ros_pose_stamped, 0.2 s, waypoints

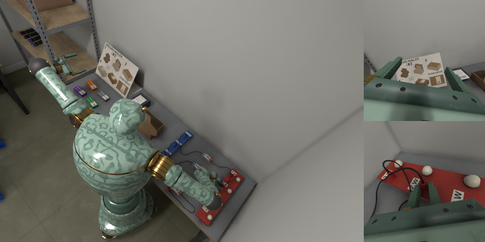R 336 -588 50, 28 -78 -56, -94 -35 1, 21. L 391 632 404, 95 -29 -7, -30 -86 -41, 110. Base. Camera -330 -389 1394, 58 18 -80, 49 -85 17
right_pose: {position: {x: 0.3359, y: -0.5878, z: 0.0500}, orientation: {x: 0.725, y: -0.505, z: 0.383, w: 0.270}}
right_gripper: {position: 0.0212}
left_pose: {position: {x: 0.3911, y: 0.6315, z: 0.4039}, orientation: {x: -0.685, y: 0.257, z: -0.681, w: 0.042}}
left_gripper: {position: 0.1100}
base: {forward: 0.0000, left: 0.0000, turn_left: 0.000}

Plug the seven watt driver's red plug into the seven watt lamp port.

right_pose: {position: {x: 0.3362, y: -0.5864, z: 0.0507}, orientation: {x: 0.726, y: -0.505, z: 0.381, w: 0.268}}
left_pose: {position: {x: 0.3913, y: 0.6313, z: 0.4037}, orientation: {x: -0.685, y: 0.257, z: -0.681, w: 0.042}}
